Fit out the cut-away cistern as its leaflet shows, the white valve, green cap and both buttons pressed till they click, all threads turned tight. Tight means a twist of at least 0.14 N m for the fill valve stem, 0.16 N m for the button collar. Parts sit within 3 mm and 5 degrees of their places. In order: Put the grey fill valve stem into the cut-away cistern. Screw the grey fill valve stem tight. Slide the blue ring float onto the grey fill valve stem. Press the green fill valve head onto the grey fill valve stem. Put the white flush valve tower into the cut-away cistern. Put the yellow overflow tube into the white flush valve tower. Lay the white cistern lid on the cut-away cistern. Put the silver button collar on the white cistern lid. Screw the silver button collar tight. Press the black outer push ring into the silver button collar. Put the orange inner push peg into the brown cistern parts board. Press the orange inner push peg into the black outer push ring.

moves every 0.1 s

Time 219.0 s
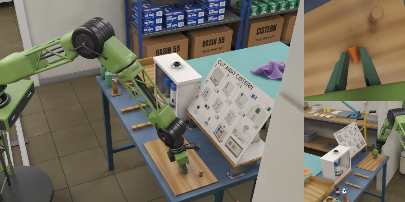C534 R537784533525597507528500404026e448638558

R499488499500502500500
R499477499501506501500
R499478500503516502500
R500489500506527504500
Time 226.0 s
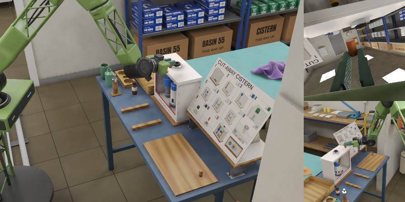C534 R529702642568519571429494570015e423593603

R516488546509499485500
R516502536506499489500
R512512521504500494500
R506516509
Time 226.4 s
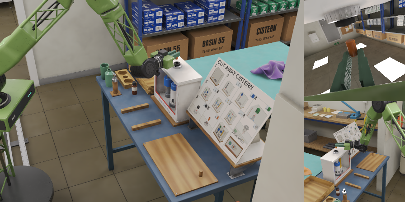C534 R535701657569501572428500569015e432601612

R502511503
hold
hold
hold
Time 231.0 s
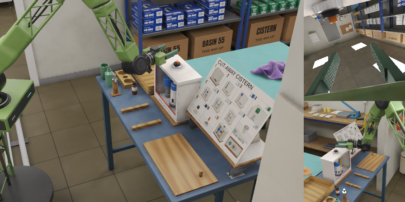C534 R524694656569502572428500569071e424594612

R480487497
R485490498
R492496499
R498499499
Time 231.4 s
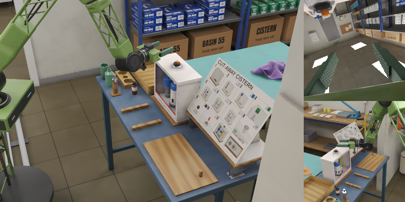C534 R519691655569502572428500569080e419589611

R500500500
hold
hold
hold
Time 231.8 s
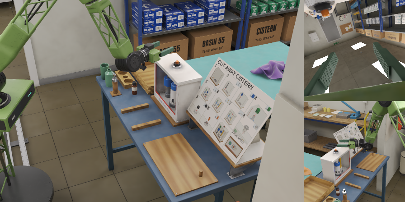C534 R519691655569502572428500569080e418589611

hold
hold
hold
hold
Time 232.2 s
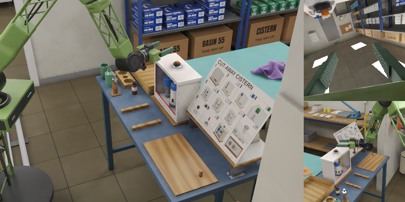C534 R519691655569502572428500569080e418589611

done
